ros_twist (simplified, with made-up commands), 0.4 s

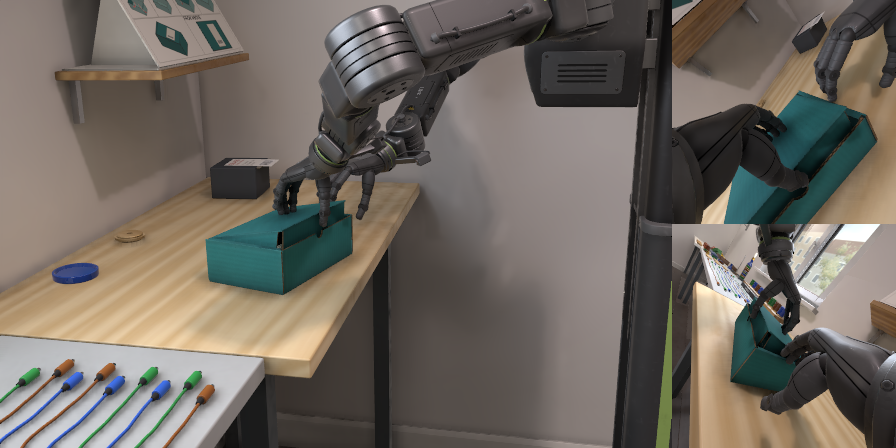R 440 -25 854, 23 40 -88, 60 66 46, 58, tips 12 3 105, 18 76 105, 4 72 107, -11 76 102, -23 78 91. L 478 97 874, 11 -6 -99, -87 48 -13, 63, tips 14 -2 104, 18 -76 105, 3 -78 105, -11 -76 102, -23 -77 91. Base. Camera 110 1321 1221, 24 -93 -28, -97 -24 -3

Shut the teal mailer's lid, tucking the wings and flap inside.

right_twist: {linear: {x: -0.030, y: -0.054, z: 0.061}, angular: {x: 0.00, y: 0.00, z: 0.00}}
right_gripper: {position: 0.060}
right_thumb: {thumb_x: 0.000, thumb_y: 0.000, thumb_z: 0.000}
right_index: {index_x: 0.000, index_y: 0.000, index_z: 0.000}
right_middle: {middle_x: -0.003, middle_y: 0.011, middle_z: -0.004}
right_ring: {ring_x: 0.000, ring_y: 0.000, ring_z: 0.000}
right_little: {little_x: 0.000, little_y: 0.000, little_z: 0.000}
left_twist: {linear: {x: 0.021, y: -0.007, z: -0.016}, angular: {x: 0.13, y: 0.25, z: 0.00}}
left_gripper: {position: 0.051}
left_thumb: {thumb_x: -0.003, thumb_y: -0.003, thumb_z: -0.001}
left_index: {index_x: -0.002, index_y: 0.003, index_z: 0.002}
left_middle: {middle_x: 0.001, middle_y: 0.004, middle_z: -0.001}
left_ring: {ring_x: 0.000, ring_y: 0.000, ring_z: 0.000}
left_little: {little_x: 0.000, little_y: 0.000, little_z: 0.000}
cmd_vel: {linear: {x: 0.000, y: 0.000}, angular: {z: 0.000}}
